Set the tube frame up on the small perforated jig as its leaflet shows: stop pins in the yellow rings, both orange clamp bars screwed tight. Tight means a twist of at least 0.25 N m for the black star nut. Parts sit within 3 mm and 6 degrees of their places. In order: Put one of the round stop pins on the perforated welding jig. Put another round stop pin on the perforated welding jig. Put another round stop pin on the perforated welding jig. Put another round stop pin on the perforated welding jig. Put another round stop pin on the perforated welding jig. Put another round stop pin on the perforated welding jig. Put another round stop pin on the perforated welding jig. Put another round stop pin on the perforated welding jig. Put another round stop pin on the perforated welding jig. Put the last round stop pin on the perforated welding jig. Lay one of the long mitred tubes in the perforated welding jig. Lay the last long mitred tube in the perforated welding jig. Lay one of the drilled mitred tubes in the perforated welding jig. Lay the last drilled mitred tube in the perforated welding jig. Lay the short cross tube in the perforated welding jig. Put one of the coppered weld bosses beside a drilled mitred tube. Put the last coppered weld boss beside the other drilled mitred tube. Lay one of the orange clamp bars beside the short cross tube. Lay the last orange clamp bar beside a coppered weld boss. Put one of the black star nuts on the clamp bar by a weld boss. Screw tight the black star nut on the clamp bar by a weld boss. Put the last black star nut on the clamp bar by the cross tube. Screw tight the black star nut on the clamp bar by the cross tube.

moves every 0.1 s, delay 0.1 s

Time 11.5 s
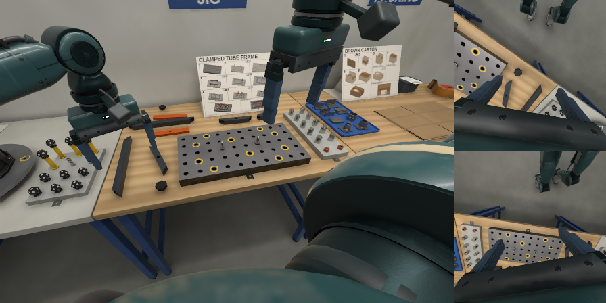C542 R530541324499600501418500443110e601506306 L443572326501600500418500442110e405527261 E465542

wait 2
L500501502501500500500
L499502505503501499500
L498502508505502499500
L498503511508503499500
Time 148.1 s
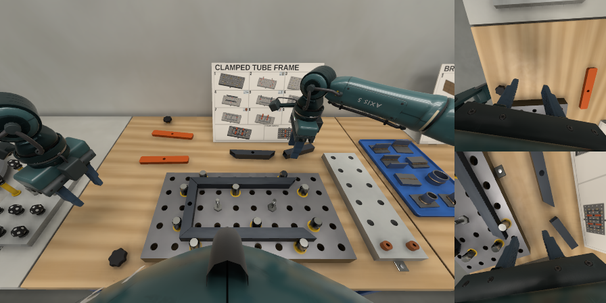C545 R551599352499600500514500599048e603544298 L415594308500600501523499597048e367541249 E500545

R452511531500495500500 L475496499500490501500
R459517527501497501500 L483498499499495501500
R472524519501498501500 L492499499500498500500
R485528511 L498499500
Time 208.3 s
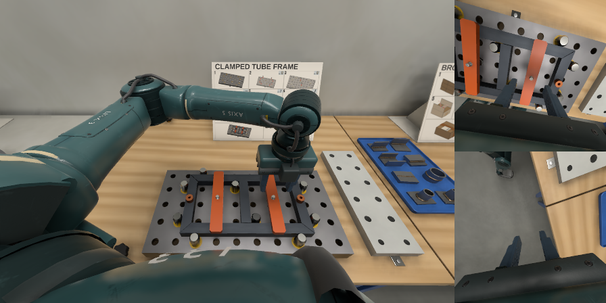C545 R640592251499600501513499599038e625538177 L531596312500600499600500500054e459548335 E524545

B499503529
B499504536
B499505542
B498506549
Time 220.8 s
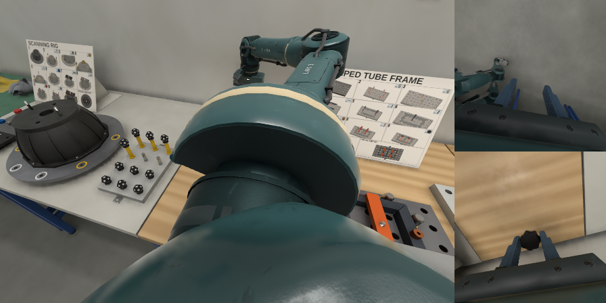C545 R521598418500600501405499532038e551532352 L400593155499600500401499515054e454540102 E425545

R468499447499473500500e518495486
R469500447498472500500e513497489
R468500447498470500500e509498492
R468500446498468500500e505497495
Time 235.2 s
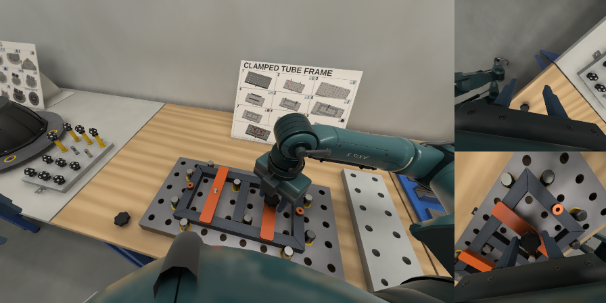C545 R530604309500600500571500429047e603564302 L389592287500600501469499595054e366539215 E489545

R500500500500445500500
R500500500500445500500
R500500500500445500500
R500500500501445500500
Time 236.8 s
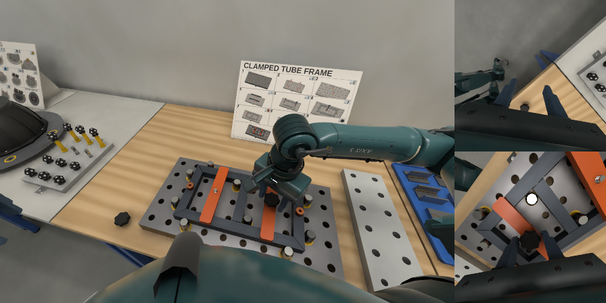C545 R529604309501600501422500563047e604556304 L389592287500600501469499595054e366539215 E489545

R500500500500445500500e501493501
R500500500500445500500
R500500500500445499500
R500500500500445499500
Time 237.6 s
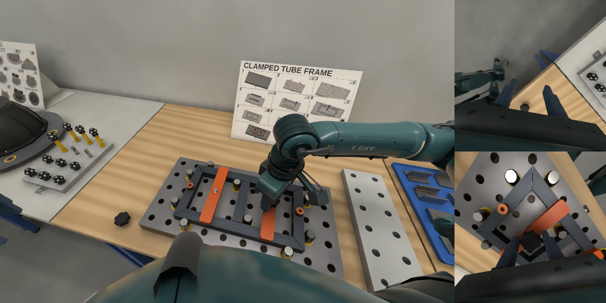C545 R529604309500600500432501427047e604553305 L389592287500600501469499595054e366539215 E489545

R500500500500497500460
R501500500
R501500500500507500500
R501500500500518499500
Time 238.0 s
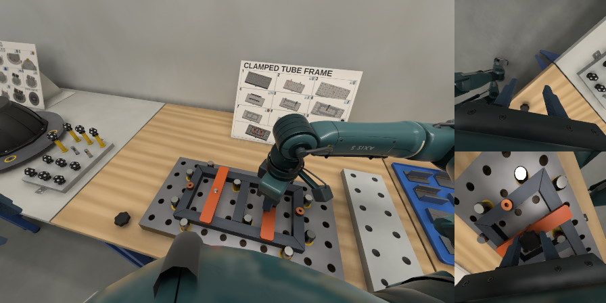C545 R529604309500600501440500420038e604553305 L389592287500600501469499595054e366539215 E489545

R501500500500531499500
R501500500500545500500
R501500500500553500500e499500500
R501500500500555500500
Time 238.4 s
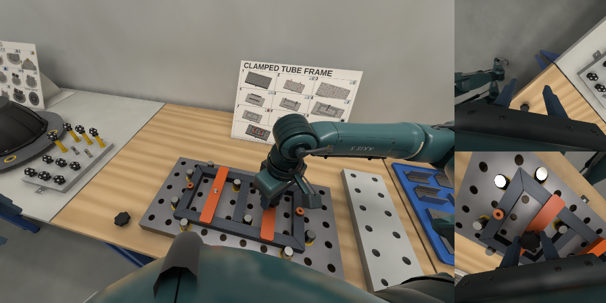C545 R529604309500600501412501453038e604554305 L389592287500600501469499595054e366539215 E489545

R500500500500555500500
R500500500500556500500
R500500500500556500500
R500500500500555500500
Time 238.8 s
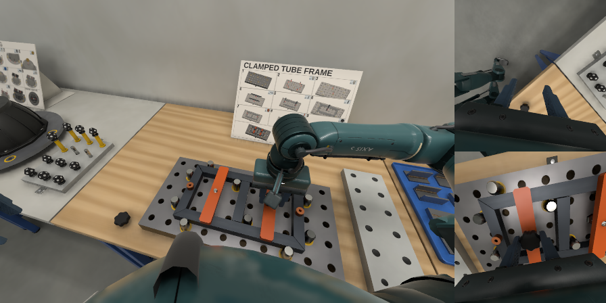C545 R529604309501600501405500532038e604555305 L389592287500600501469499595054e366539215 E489545

R500500500500555500500
R500500500500555500500
R500500500500555500500
R500500500500556500500e501502499
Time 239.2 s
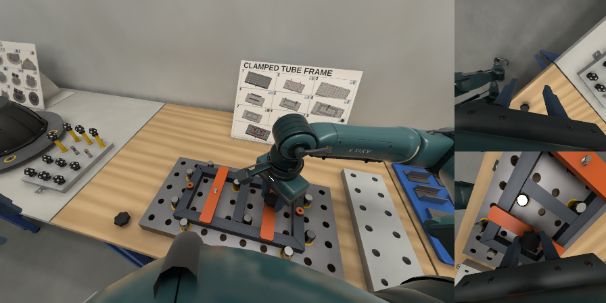C545 R529604309501600500458500591038e603557304 L389592287500600501469499595054e366539215 E489545

R500500500500556501500
R500500500501556500500
R500500501500555500500
R500500501500555500500
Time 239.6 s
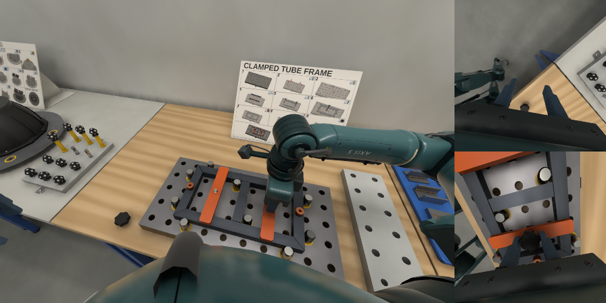C545 R529604309501600500538499593038e603559304 L389592287500600501469499595054e366539215 E489545

R500500501501556500500
R500500501501556500500e500501500
R500500501500556500500
R500500501501556500500
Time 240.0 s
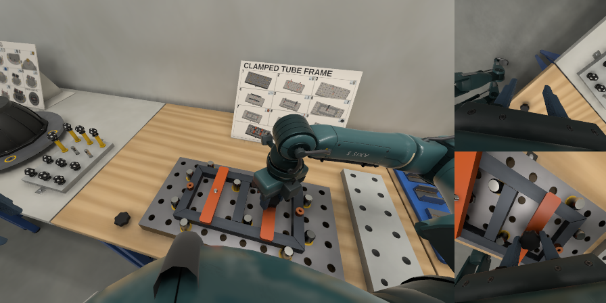C545 R529604309501600500593499536038e603561303 L389592287500600501469499595054e366539215 E489545

R500500501501555500500
R500500501500556500500
R500500501500555500500
R500500501501555500500
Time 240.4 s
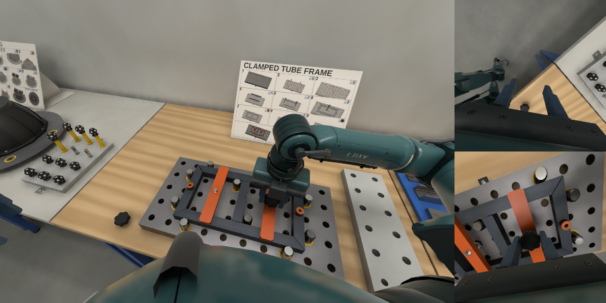C545 R529604309500600500590500456038e603563303 L389592287500600501469499595054e366539215 E489545

R500500501500550500500
R500500501500538500500
R500500501501525500500
hold
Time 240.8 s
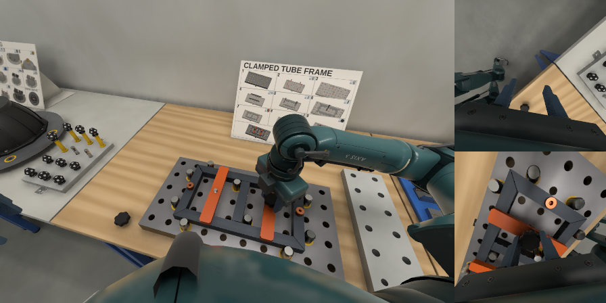C545 R529604309500600500540500409038e602566302 L389592287500600501469499595054e366539215 E489545

R501499501500503500500
hold
hold
R500499501500499500510
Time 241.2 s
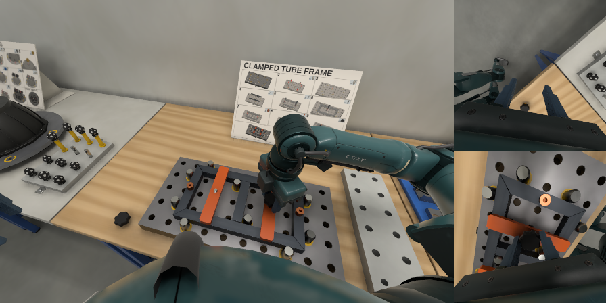C545 R529604309500600500531500405038e602566302 L389592287500600501469499595054e366539215 E489545

R500499501501499500509
R500500500
R501501499500500500500
R500500499499494500500
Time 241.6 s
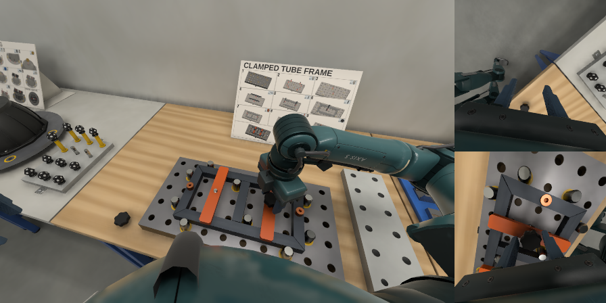C545 R529604309500600501531501405047e602566302 L389592287500600501469499595054e366539215 E489545

R500500500500483500500
R500500500500469500500
R500500500500456500500
R500500500500447499500e501492503
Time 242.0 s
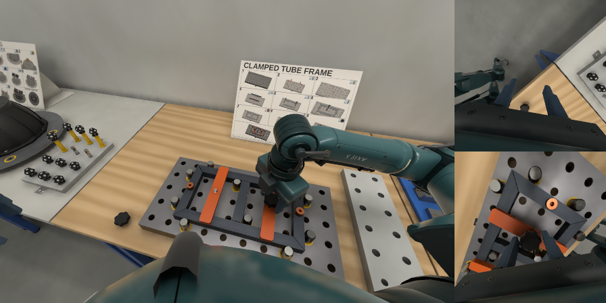C545 R529604309500600500553500415047e602565302 L389592287500600501469499595054e366539215 E489545

R500500500500444499500
R500500500500445500500
R500500500500445500500
R500500500500444500500
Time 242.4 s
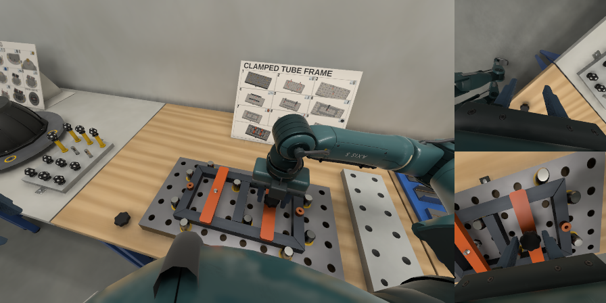C545 R529604309501600500598499478047e603563303 L389592287500600501469499595054e366539215 E489545

R500500500500444500500
R500500500500444500500
R500500500500445500500
R500500500500445500500
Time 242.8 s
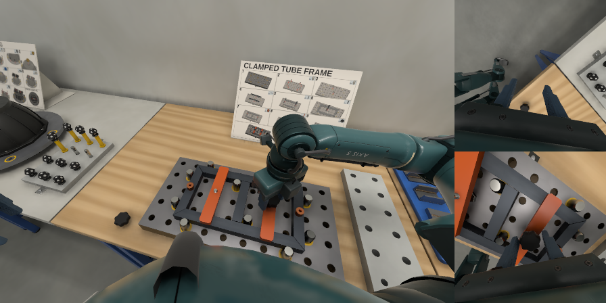C545 R529604309501600500588499548047e603561303 L389592287500600501469499595054e366539215 E489545

R500500500500445500500e501491502
R500500500500444500500
R500500500500444500500
R500500499500445500500
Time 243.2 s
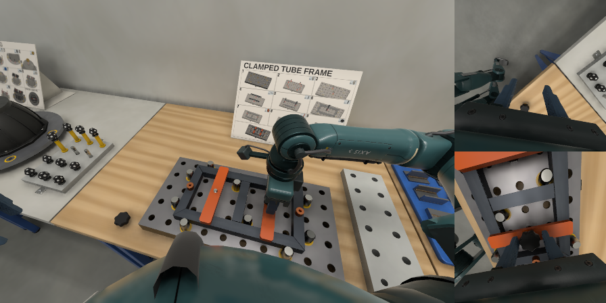C545 R529604309501600501515499599047e603558304 L389592287500600501469499595054e366539215 E489545

R500500500500444500500
R500500500500444500500
R500500500500444500500
R500500500500445500500
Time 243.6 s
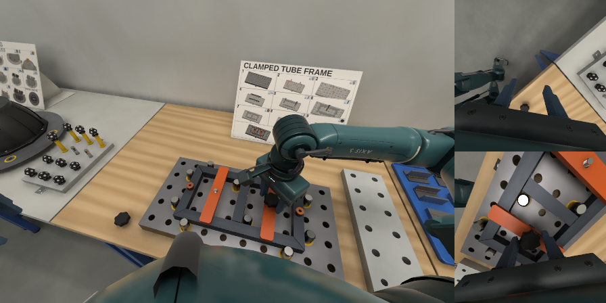C545 R529605309500600501438500578047e604556304 L389592287500600501469499595054e366539215 E489545

R500500500500445499500
R500500500500445499500
R500500500500444500500
R500500500500444500500
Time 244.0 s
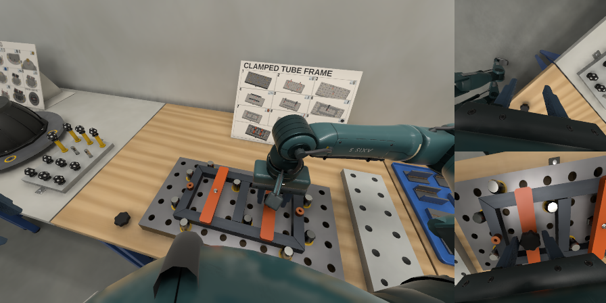C545 R529605309501600501402501519047e603555305 L389592287500600501469499595054e366539215 E489545

R501500500500444500500e500492501
R500500500500451500500
R500500500500462500500
R500500500500476500460
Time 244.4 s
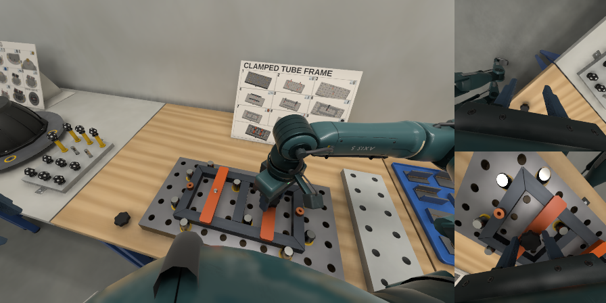C545 R529604309500600501419501442047e604553305 L389592287500600501469499595054e366539215 E489545

R500500500500489500460
R500500500500497500460
R500500500500500499460
hold
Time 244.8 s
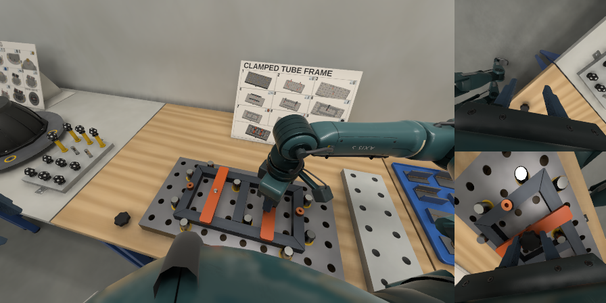C545 R529604309500600501440501420039e604552305 L389592287500600501469499595054e366539215 E489545

hold
R500500500500506500500
R500500500500517500500
R500500500500531500500
